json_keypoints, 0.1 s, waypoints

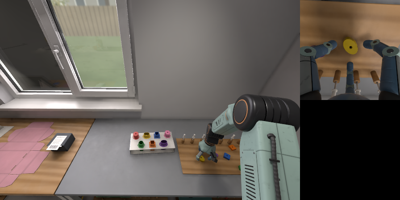R 474 -125 49, 0 0 -100, 45 89 0, 66, tips 0 -41 146, 36 21 146, -35 21 146. Base. Camera 57 213 799, 81 3 -58, 4 -100 0
{"arm": {"points": [474.0, -125.2, 169.5, 454.3, -163.3, 49.4, 492.8, -86.1, 49.6], "thumb": [0.0, -41.0, 146.2], "index": [35.8, 20.8, 146.3], "middle": [-35.4, 20.6, 145.9]}, "base": [0.0, 0.0, 0.000]}

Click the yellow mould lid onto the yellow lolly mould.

{"arm": {"points": [474.6, -125.2, 164.5, 456.6, -160.0, 44.4, 491.8, -89.6, 44.5], "thumb": [0.0, -37.0, 146.2], "index": [31.8, 18.8, 146.3], "middle": [-32.4, 18.6, 145.9]}, "base": [0.4, -0.3, -0.001]}
